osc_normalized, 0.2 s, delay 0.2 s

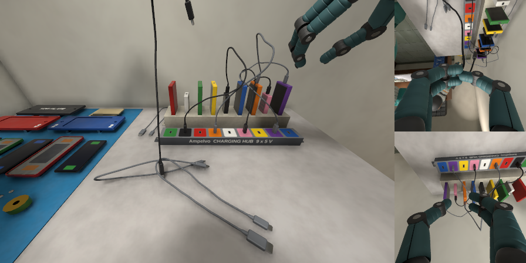R 472 -211 245, 58 -1 -82, 1 100 0, 32, tips 0 -25 146, 12 24 147, -12 24 147. L 485 55 374, 0 -65 -76, 99 -10 9, 0, tips 0 6 130, 12 -4 131, -12 -4 131. Base. Head 0 33. Camera 197 0 261, 84 0 -54, 0 -100 0

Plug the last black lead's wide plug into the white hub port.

[0.000, 0.000, 0.000, 0.000, 0.000, 0.000, 0.50, 0.000, 0.000, 0.000, 0.000, 0.000, 0.000, 0.000, 0.000, 0.000, 0.027, -0.002, -0.078, 0.000, 0.000, 0.000, 1.00, 0.000, 0.000, 0.000, 0.000, 0.000, 0.000, 0.000, 0.000, 0.000, 0.000, 0.000, 0.000, 0.000, 0.000]
